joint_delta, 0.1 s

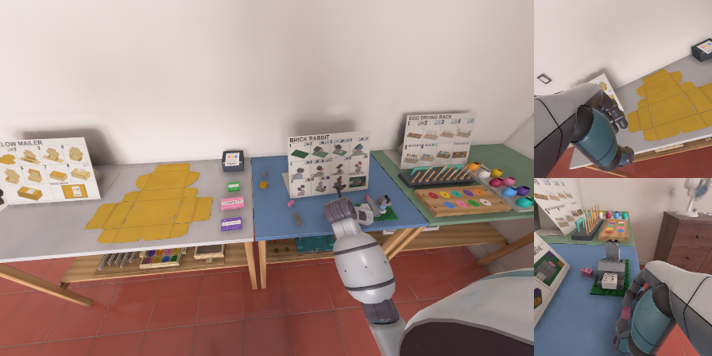R joints 10 14 12 117 -29 -99 111, 496 -537 22, 42 -22 -88, -47 -88 0, 13, tips 25 34 134, 27 79 136, 9 56 78. L joints 119 90 -92 121 75 -66 34, 590 478 394, 1 0 -100, -100 0 -1, 36, tips 21 -30 154, 30 -86 154, 5 -87 154. Torso joints 514. Base. Camera 170 -27 710, 69 -23 -69, -32 -95 0

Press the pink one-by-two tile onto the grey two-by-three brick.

R484531517544553510443487t501508496i501491497m500500500 L500500500500499500501500t500500500i500499500 B500500500
